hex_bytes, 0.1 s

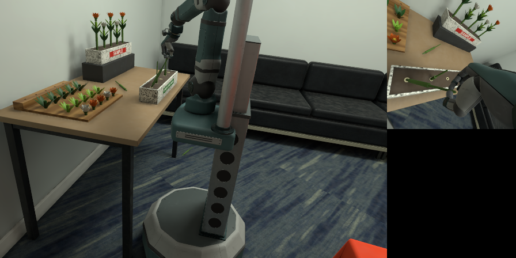R -108 295 1483, 16 99 -4, -57 13 81, 0, tips 18 34 107, 19 52 108, 6 44 69. Base. Camera 1281, 5 43 90, 99 -11 0

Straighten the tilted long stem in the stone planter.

83F7FB7D77FB7FA7D7FF18008008008008008008008007EF800800800
